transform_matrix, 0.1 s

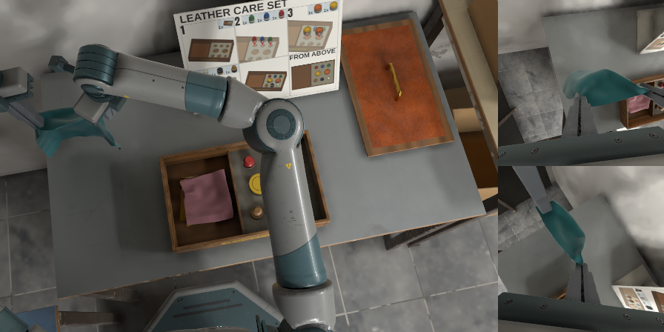R 631 108 252, 14 17 -97, 78 -62 0, 2. L 633 267 259, -10 -14 -99, 1 -99 14, 2. Base. Camera 145 -124 1264, 29 -6 -95, -17 -99 1
right matrix: 0.607 0.782 0.140 0.631 0.762 -0.623 0.174 0.108 0.224 0.001 -0.975 0.252; gripper: 0.002
left matrix: 0.995 0.012 -0.095 0.633 -0.001 -0.990 -0.140 0.267 -0.096 0.139 -0.986 0.259; gripper: 0.002
base: 0.000 0.000 0.000

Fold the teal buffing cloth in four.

right matrix: 0.548 0.829 0.116 0.624 0.810 -0.560 0.176 0.108 0.211 -0.003 -0.978 0.218; gripper: 0.000
left matrix: 0.990 0.019 -0.140 0.625 -0.001 -0.990 -0.142 0.268 -0.141 0.141 -0.980 0.226; gripper: 0.000
